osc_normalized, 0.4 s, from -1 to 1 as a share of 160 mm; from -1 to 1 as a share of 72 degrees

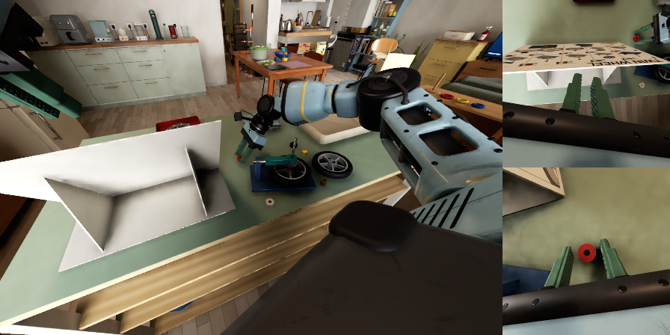R 633 -313 17, 14 53 -84, 97 -26 -1, 40. L 506 25 343, 46 -25 -85, -48 -87 0, 15. Base. Camera 202 -49 429, 59 -43 -68, -59 -81 0

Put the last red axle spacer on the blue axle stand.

[0.001, -0.003, -0.002, 0.000, 0.000, 0.000, 1.00, 0.000, 0.000, 0.000, 0.000, 0.000, 0.000, 0.73, 0.000, 0.000, 0.000]
